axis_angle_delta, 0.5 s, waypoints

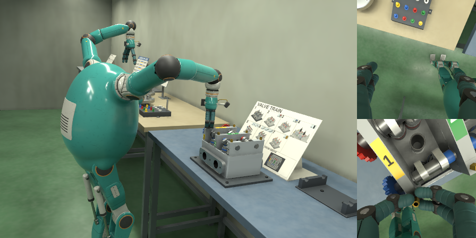R 287 -478 1034, 0 0 -100, -66 -75 0, 2, tips 0 -12 130, 12 6 129, -12 9 131. L 337 429 1256, 0 0 -100, 0 -100 0, 126, tips 0 75 145, 12 -74 147, -12 -74 147. Base. Camera -638 -1468 1400, 58 77 -24, 81 -59 7

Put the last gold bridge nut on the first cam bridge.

right position: -0.1 -0.1 0.1; rotation: 0.01 0.01 -1.00 10.3; gripper: 1.1; thumb: 0.0 -0.5 0.0; index: 0.0 0.5 0.0; middle: 0.0 0.5 0.0
left position: 0.0 0.0 0.0
